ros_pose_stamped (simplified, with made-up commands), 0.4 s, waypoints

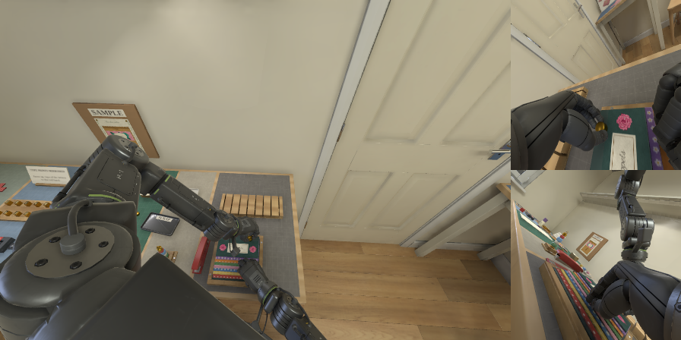R 271 205 39, 17 62 -76, 20 73 65, 0, tips 7 36 101, 17 35 103, 2 42 106, -11 40 102, -23 40 92. L 376 236 50, 0 0 -100, -93 37 0, 11, tips 14 -27 104, 20 -51 104, 5 -50 104, -8 -34 50, -18 -33 45. Base. Head 33 46. Camera 118 46 740, 58 38 -72, 54 -84 0
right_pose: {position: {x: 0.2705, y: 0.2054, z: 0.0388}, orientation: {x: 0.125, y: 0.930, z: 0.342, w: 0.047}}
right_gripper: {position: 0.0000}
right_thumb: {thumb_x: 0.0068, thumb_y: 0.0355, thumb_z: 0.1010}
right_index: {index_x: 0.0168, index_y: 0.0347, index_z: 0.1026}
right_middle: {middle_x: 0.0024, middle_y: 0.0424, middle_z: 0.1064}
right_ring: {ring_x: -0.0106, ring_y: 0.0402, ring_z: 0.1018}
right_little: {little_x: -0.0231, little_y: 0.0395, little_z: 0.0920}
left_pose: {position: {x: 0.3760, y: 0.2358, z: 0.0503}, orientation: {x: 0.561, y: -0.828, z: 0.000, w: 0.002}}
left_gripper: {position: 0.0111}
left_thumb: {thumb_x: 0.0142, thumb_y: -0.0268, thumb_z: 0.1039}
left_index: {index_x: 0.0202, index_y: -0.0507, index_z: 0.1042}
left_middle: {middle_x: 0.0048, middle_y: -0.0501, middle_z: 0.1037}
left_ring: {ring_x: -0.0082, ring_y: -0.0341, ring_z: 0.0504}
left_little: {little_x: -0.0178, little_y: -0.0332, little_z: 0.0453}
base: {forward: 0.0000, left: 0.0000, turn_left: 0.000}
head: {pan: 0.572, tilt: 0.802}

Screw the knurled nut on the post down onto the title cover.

right_pose: {position: {x: 0.2713, y: 0.2049, z: 0.0370}, orientation: {x: 0.126, y: 0.930, z: 0.341, w: 0.046}}
right_thumb: {thumb_x: 0.0078, thumb_y: 0.0345, thumb_z: 0.1020}
right_index: {index_x: 0.0168, index_y: 0.0352, index_z: 0.1028}
right_middle: {middle_x: 0.0036, middle_y: 0.0382, middle_z: 0.1043}
right_ring: {ring_x: -0.0105, ring_y: 0.0400, ring_z: 0.1018}
left_pose: {position: {x: 0.3757, y: 0.2359, z: 0.0500}, orientation: {x: 0.277, y: -0.961, z: 0.000, w: -0.001}}
left_gripper: {position: 0.0000}
left_thumb: {thumb_x: 0.0127, thumb_y: -0.0415, thumb_z: 0.0983}
left_index: {index_x: 0.0190, index_y: -0.0459, index_z: 0.1023}
left_middle: {middle_x: 0.0045, middle_y: -0.0466, middle_z: 0.1022}
left_ring: {ring_x: -0.0082, ring_y: -0.0345, ring_z: 0.0478}
left_little: {little_x: -0.0178, little_y: -0.0337, little_z: 0.0435}
base: {forward: 0.0001, left: 0.0000, turn_left: 0.000}
